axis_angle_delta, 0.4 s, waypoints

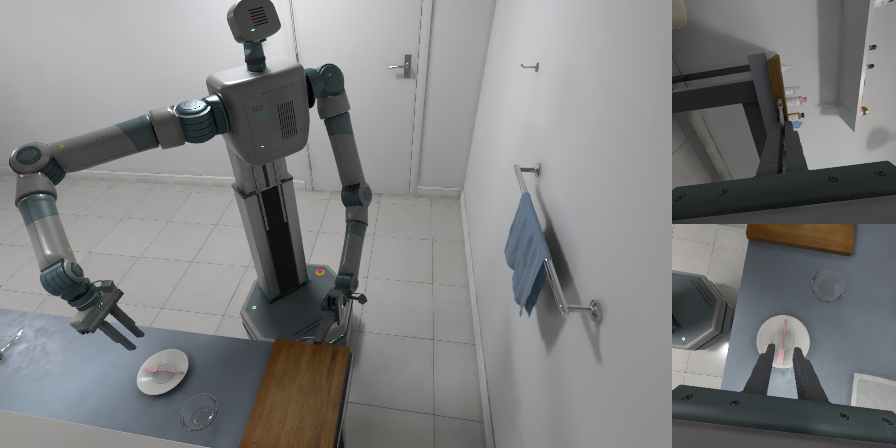R 388 -650 171, 24 25 -94, 71 -70 0, 30. L 598 -193 8, 55 -83 0, 0 0 100, 5. Camera 1262 -504 1070, -66 41 -63, 57 82 -6

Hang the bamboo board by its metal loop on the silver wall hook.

right position: 0.0 0.0 0.0; rotation: -0.98 -0.18 0.09 0.1
left position: 0.1 -0.1 2.2; rotation: -0.67 0.74 0.00 0.7; gripper: 0.0
